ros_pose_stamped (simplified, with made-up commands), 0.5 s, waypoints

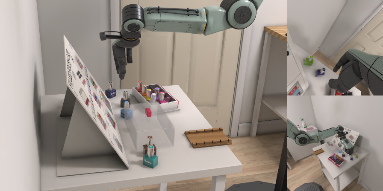R 630 -173 105, 0 0 -100, 1 -100 0, 14, tips 20 33 148, 21 80 150, 8 53 90, -13 48 80. Base. Camera 865 1152 632, -22 -88 -42, -97 23 2
pose: {position: {x: 0.6296, y: -0.1731, z: 0.1054}, orientation: {x: 1.000, y: 0.003, z: -0.002, w: 0.002}}
gripper: {position: 0.0138}
thumb: {thumb_x: 0.0197, thumb_y: 0.0332, thumb_z: 0.1482}
index: {index_x: 0.0208, index_y: 0.0796, index_z: 0.1497}
middle: {middle_x: 0.0082, middle_y: 0.0526, middle_z: 0.0895}
ring: {ring_x: -0.0134, ring_y: 0.0484, ring_z: 0.0797}
base: {forward: 0.0000, left: 0.0000, turn_left: 0.000}

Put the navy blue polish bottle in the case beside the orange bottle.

pose: {position: {x: 0.6561, y: -0.1921, z: 0.0865}, orientation: {x: 0.997, y: -0.081, z: 0.002, w: 0.000}}
gripper: {position: 0.0141}
thumb: {thumb_x: 0.0198, thumb_y: 0.0333, thumb_z: 0.1483}
index: {index_x: 0.0207, index_y: 0.0794, index_z: 0.1496}
middle: {middle_x: 0.0082, middle_y: 0.0525, middle_z: 0.0896}
ring: {ring_x: -0.0134, ring_y: 0.0485, ring_z: 0.0801}
base: {forward: -0.0002, left: 0.0000, turn_left: 0.000}
